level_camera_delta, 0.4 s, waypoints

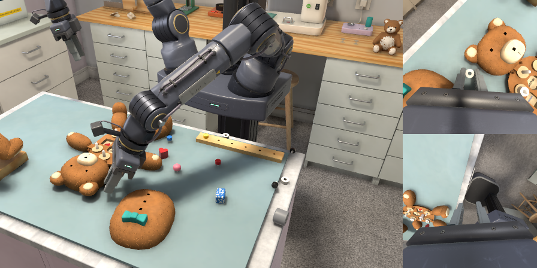R -413 440 1126, 26 97 -1, 3 0 100, 28. L -223 579 638, -49 86 -10, -21 0 98, 20. Base. Camera 625, 0 56 83, 100 0 0

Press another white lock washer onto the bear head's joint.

R500500500 L482444559500487500481 B500500500
